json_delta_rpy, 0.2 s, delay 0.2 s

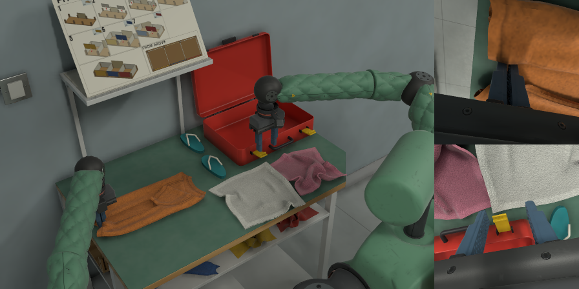R 720 -115 945, 0 0 -100, -1 100 0, 50. L 834 451 815, 0 0 -100, 1 -100 0, 3. Camera -408 791 1978, 69 -43 -58, -55 -83 -3

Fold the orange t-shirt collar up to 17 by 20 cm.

{"right": {"position": {"x": 0.4, "y": 0.2, "z": -0.3}}, "left": {"position": {"x": -0.3, "y": -1.2, "z": 13.5}, "grip": 0.01}}
